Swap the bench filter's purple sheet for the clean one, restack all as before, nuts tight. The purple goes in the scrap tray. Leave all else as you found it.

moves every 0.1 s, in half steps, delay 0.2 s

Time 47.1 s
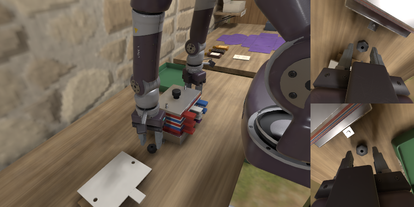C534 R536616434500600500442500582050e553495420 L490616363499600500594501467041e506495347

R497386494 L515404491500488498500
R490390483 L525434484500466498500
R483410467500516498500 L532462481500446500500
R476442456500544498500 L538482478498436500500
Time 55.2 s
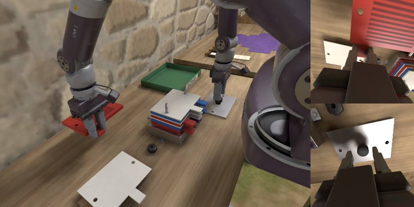C534 R563615428500600500555500584050e566488425 L451600358501600499554500584026e493491335

L502586498
L502566500
L502546500
L502526500
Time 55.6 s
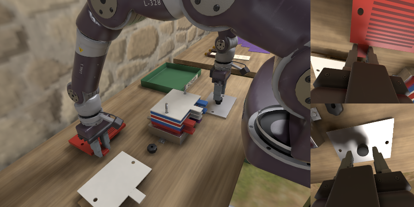C534 R563615428500600500555500584050e566488425 L450621358501600499554500584026e487507338

L502510498
hold
hold
hold
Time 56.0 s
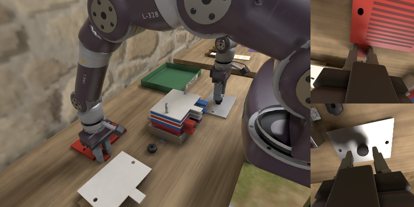C534 R564615428500600500555500584050e566488425 L450625358500600500555500584026e486512338

L502502500500500500516
hold
hold
hold
L502488498
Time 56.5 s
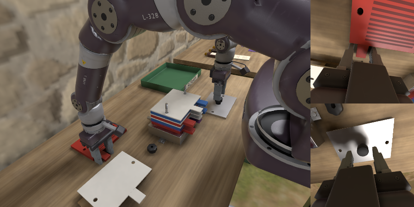C534 R563615428500600500555500584050e566488425 L450626358500600500555500584042e486513338

L502474498
L502450500
L500426500
L500404500
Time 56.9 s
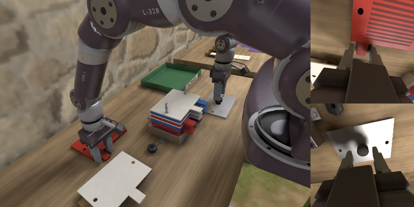C534 R563615428500600500555500584050e566488425 L450622358500600500555500584042e487511338

L502392498
L508388499
L516392504
L538408515
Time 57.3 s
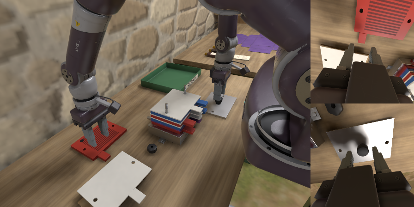C534 R563615428500600500555500584050e566488425 L450602358499600500555500584042e491496336

L569438526
L593466531
L604484536
L608494536
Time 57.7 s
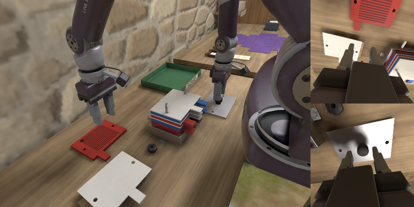C534 R563615428500600500555500584050e566488425 L460586362499600500555500584042e500481334

L608500536
L606500536
L606500536
L608498538
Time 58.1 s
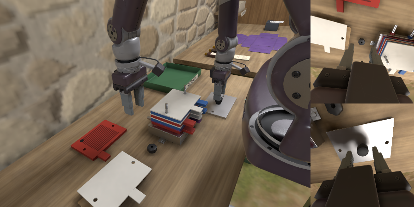C534 R564615428500600500555500584050e565488425 L483585369499600500555501584042e512475339

L608498536
L606498536
L608500536
L608500536
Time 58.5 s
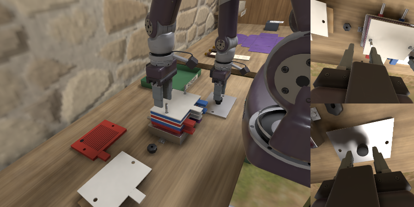C534 R564615428500600500555500584050e565488425 L505585377499600500555501584042e525471343

L606500536
L587516530
L556548517
L527564506
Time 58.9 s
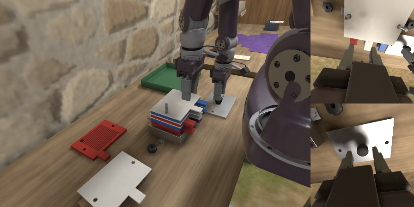C534 R564615428500600500555500584050e565488425 L527585385499600500555501584042e537471347

L508558501
L502546498
L502538498
L502526496
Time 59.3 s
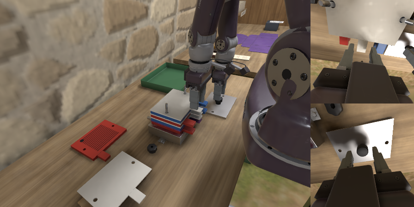C534 R563615428500600500555500584050e565488425 L531597387500600499555500584042e539478355

L502512496
L500502498
hold
hold
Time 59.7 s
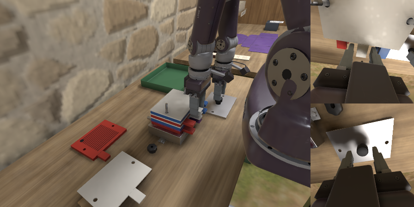C534 R564615428500600500555500584050e565488425 L532602387500600500555500584042e538482358

L500498498500500500480
hold
hold
hold
L502486498
